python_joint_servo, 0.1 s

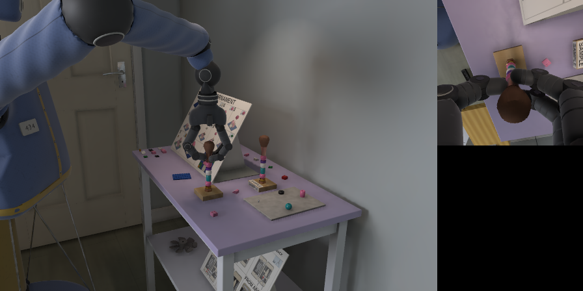R joints 118 22 -106 108 -78 23 161, 695 -13 119, 0 0 -100, 97 24 0, 2, tips 0 -14 158, 15 10 160, -15 11 160. Torso joints 454. Base. Camera 821 -1088 508, -8 95 -30, 100 9 0
arm.servo_j([2.061, 0.390, -1.844, 1.885, -1.354, 0.405, 2.808])
arm.gripper.move(0.002)
arm.move_thumb(0.000, -0.014, 0.158)
arm.move_index(0.015, 0.010, 0.160)
arm.move_middle(-0.015, 0.011, 0.160)
torso.move(0.454)
base.move(0.000, 0.000, 0.000)

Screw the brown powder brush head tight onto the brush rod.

arm.servo_j([2.072, 0.388, -1.858, 1.887, -1.340, 0.413, 2.802])
arm.gripper.move(0.000)
arm.move_thumb(0.000, -0.012, 0.157)
arm.move_index(0.015, 0.009, 0.160)
arm.move_middle(-0.015, 0.008, 0.159)
